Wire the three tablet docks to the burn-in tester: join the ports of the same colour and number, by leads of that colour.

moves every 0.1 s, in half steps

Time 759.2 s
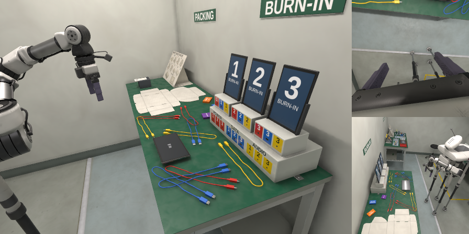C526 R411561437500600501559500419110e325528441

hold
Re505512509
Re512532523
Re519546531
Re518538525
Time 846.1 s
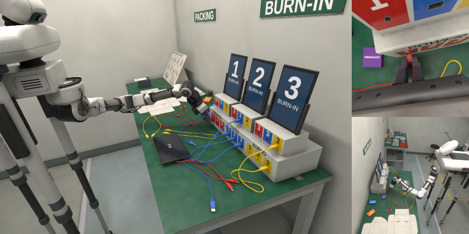C526 R534626488548586515530500404011e422597503

R519500505
R519500505e508492499
R521500507
hold
hold
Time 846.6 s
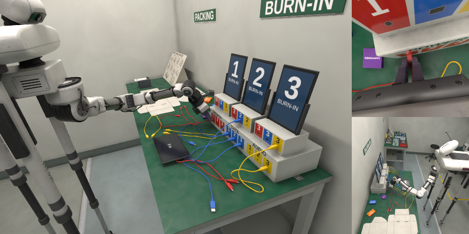C526 R535626488546587515530501405011e423595503

R507500504
R497500500
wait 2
R498498499
hold
R498498499500500500510
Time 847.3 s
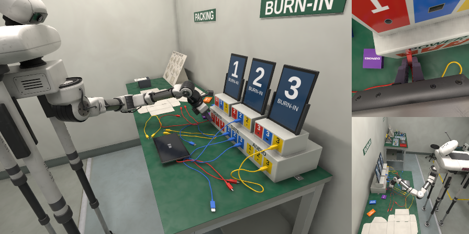C526 R535626488549586516530500405011e422597503

hold
hold
hold
hold
hold
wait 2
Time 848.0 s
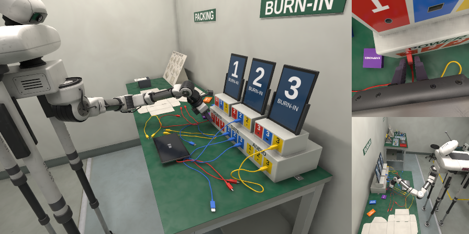C526 R534626488549586516530500405021e422597503

R489484501
R474466507500498500500
R457448530500486500500
R446444556500472500500e464474522
R444452584499452502500e465474520
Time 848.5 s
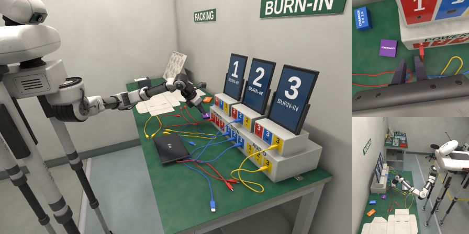C526 R525616495547586522542500409021e416593506

R446466603499434502500e479478513
R451482613499424502500e489486507
R455494615502422501500e499486504
R458502618502422501500e506488502
R460510618500422500500e514490499
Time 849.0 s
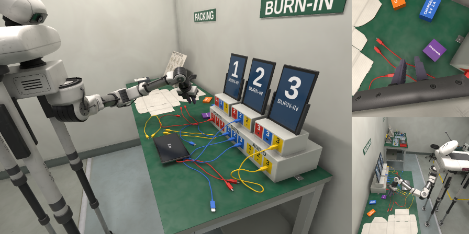C526 R512613525522586546590500456021e414589508

R463518614499422502500e522492495
R464526610499426502500e526494493
R466538604500440500500e521500494
R471546592502458501500e512504495
R481548567502478501500
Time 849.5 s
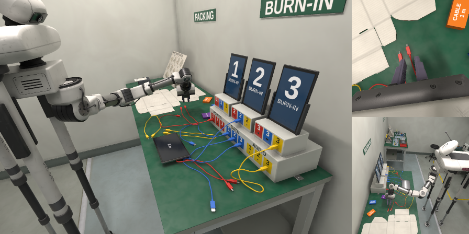C526 R503621551496587550600500508021e419588507

R491542539
R499526517
hold
R500502500
hold
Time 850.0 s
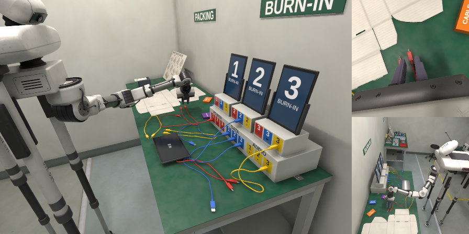C526 R503626554495587550600500508021e419590506

R500502503
R500514510500498500500
R499530517500496500500
R497536516500496500500
R498532512
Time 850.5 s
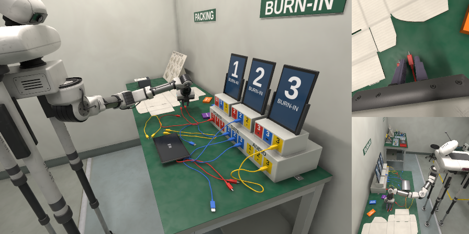C526 R502631557494587550599500511021e419592506

R499524507
R499516504
R500512503
R500508500
R500506500
hold
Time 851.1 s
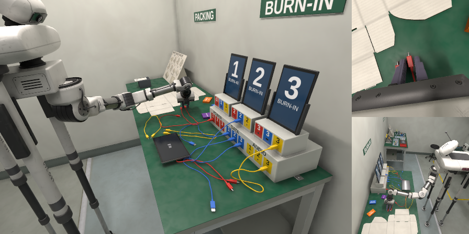C526 R502634558495586550599500511021e419594505

R500506500498500499479
hold
hold
hold
hold
R503506500500500500500
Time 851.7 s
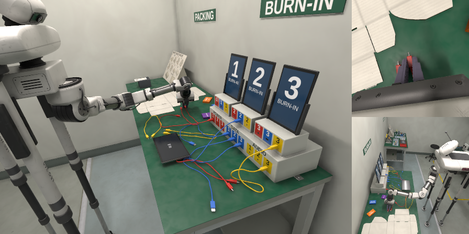C526 R502634558495587550599500511011e419594505

hold
hold
R504488495e499488504
R505468488500502500500
R507442467500508500500
R508430440500516500500
